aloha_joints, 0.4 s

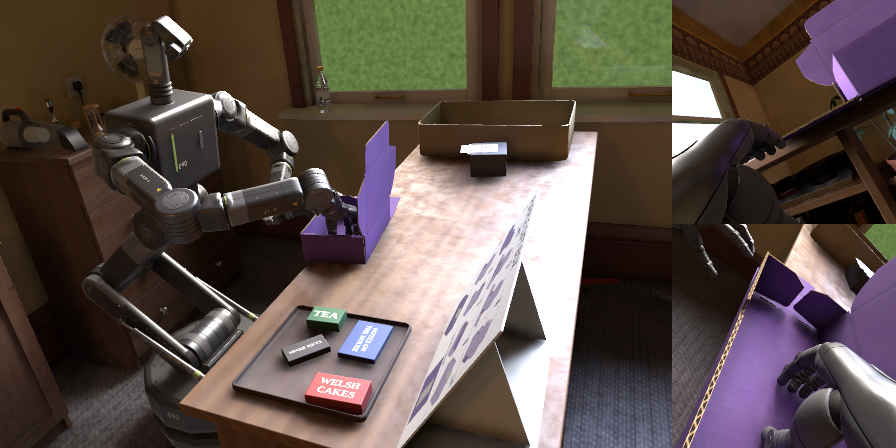R joints 81 25 -74 67 99 -65 -48, 590 -63 798, 1 0 -100, 14 99 1, 47, tips 15 16 124, 21 78 126, 4 78 125, -12 78 122, -28 80 109. L joints 24 52 -79 115 -76 -82 122, 424 217 727, 88 1 -48, -47 -16 -87, 89, tips 15 5 124, 21 -98 125, 4 -99 125, -12 -99 121, -28 -98 106. Torso joints 195. Base. Camera 1155 -1166 1446, -42 80 -43, 90 41 -12
[0.414, 0.910, -1.385, 2.005, -1.333, -1.439, 2.128, 0.93, 0.015, 0.005, 0.124, 0.021, -0.098, 0.125, 0.004, -0.099, 0.125, -0.012, -0.099, 0.121, -0.028, -0.098, 0.106, 1.422, 0.444, -1.283, 1.174, 1.731, -1.140, -0.844, 0.49, 0.015, 0.016, 0.124, 0.021, 0.078, 0.126, 0.004, 0.078, 0.125, -0.012, 0.078, 0.122, -0.028, 0.080, 0.109, 0.195, 0.000, 0.000, 0.000]

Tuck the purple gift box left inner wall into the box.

[0.472, 0.855, -1.346, 1.861, -1.288, -1.349, 2.190, 0.93, 0.016, 0.005, 0.124, 0.021, -0.098, 0.125, 0.004, -0.099, 0.125, -0.012, -0.098, 0.121, -0.028, -0.099, 0.105, 1.407, 0.441, -1.289, 1.168, 1.728, -1.133, -0.859, 0.33, 0.014, 0.021, 0.124, 0.021, 0.080, 0.126, 0.004, 0.078, 0.125, -0.012, 0.078, 0.122, -0.028, 0.080, 0.109, 0.194, 0.000, 0.000, 0.000]
